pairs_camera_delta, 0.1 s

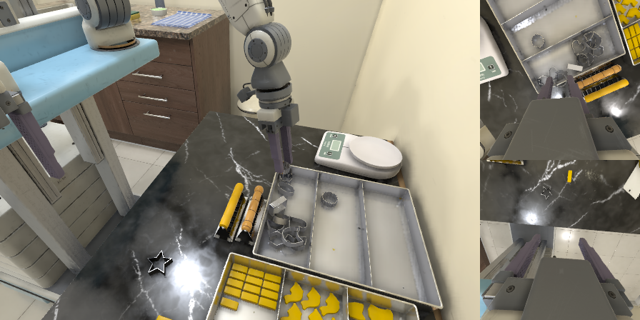R -265 41 302, -1 76 65, -29 62 -73, 80. L 98 6 554, 20 84 50, -61 51 -61, 30. Camera 473, 1 -76 -65

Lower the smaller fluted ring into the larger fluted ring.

R: position x=+0 y=+0 z=+0 | L: position x=+72 y=+12 z=-3 rotation rx=+0.0 ry=-1.0 rz=-1.8 grip=-3
